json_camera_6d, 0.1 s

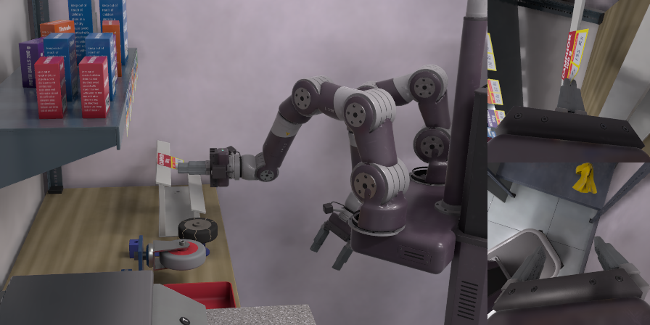R 242 276 1981, -49 86 11, -54 -40 74, 94. L -163 15 1791, -100 1 -5, 0 95 32, 0. Base. Camera 1542, 1 -95 -32
{"right": {"position": [0.242, 0.276, 1.981], "rotation": [-0.685, -0.303, -0.662, -0.537, -0.405, 0.741], "gripper": 0.094}, "left": {"position": [-0.163, 0.015, 1.791], "rotation": [-0.056, -0.316, 0.947, -0.003, 0.949, 0.316], "gripper": 0.000}, "base": [0.000, 0.000, 0.000]}

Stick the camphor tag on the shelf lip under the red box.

{"right": {"position": [0.242, 0.276, 1.981], "rotation": [-0.686, -0.303, -0.662, -0.537, -0.405, 0.741], "gripper": 0.094}, "left": {"position": [-0.163, 0.015, 1.791], "rotation": [-0.056, -0.317, 0.947, -0.004, 0.948, 0.317], "gripper": 0.000}, "base": [0.000, 0.000, 0.000]}
